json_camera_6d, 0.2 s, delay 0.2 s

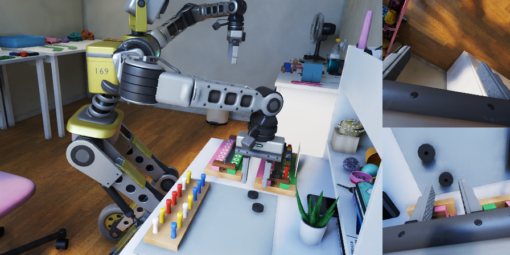R 163 135 782, -5 94 35, -94 -16 29, 40. L 176 -296 1322, -5 94 35, -2 -35 94, 110. Base. Camera 448, 5 -94 -35
{"right": {"position": [0.163, 0.135, 0.782], "rotation": [-0.327, 0.314, -0.891, -0.943, -0.161, 0.290], "gripper": 0.040}, "left": {"position": [0.176, -0.296, 1.322], "rotation": [-0.998, -0.043, -0.041, -0.024, -0.351, 0.936], "gripper": 0.110}, "base": [0.000, 0.000, 0.000]}

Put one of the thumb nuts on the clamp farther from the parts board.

{"right": {"position": [0.162, 0.160, 0.792], "rotation": [-0.328, 0.314, -0.891, -0.943, -0.161, 0.290], "gripper": 0.040}, "left": {"position": [0.176, -0.296, 1.322], "rotation": [-0.998, -0.043, -0.041, -0.023, -0.351, 0.936], "gripper": 0.110}, "base": [0.000, 0.000, 0.000]}
